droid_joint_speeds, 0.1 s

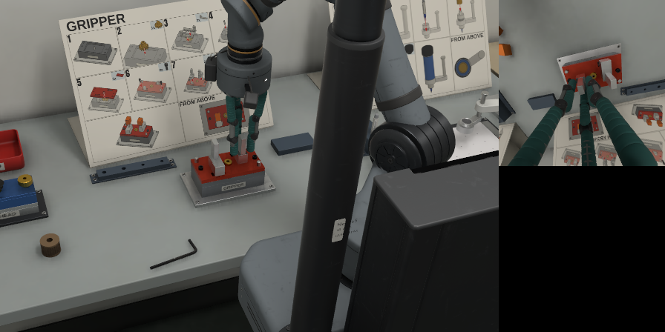R joints 43 -69 28 105 -15 55 -19, 497 47 90, -1 0 -100, -50 87 0, 24. Torso joints 704. Base. Camera -575 488 951, 72 -31 -62, -36 -93 5

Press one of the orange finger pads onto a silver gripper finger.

[0.00, -0.01, 0.00, 0.01, 0.00, -0.02, 0.01, 0.82, 0.000, 0.000, 0.000, 0.00]
